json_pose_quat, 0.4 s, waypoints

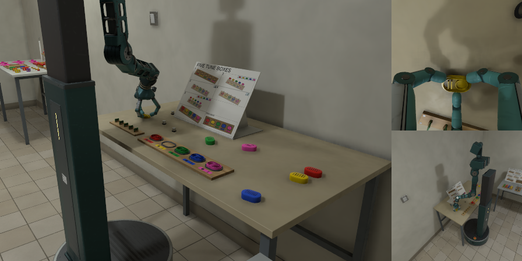R 307 188 8, 0 0 -100, -6 -100 0, 42, tips 0 -31 137, 25 14 137, -24 14 137. Base. Camera -539 -1241 495, 60 73 -32, 77 -63 0
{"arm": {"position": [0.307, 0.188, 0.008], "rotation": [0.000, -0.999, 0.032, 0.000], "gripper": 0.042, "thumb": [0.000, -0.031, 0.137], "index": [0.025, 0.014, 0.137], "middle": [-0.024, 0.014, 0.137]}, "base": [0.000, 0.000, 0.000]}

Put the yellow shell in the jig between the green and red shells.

{"arm": {"position": [0.305, 0.179, 0.041], "rotation": [-0.006, -1.000, -0.016, -0.008], "gripper": 0.027, "thumb": [0.000, -0.029, 0.136], "index": [0.020, 0.011, 0.135], "middle": [-0.020, 0.011, 0.135]}}
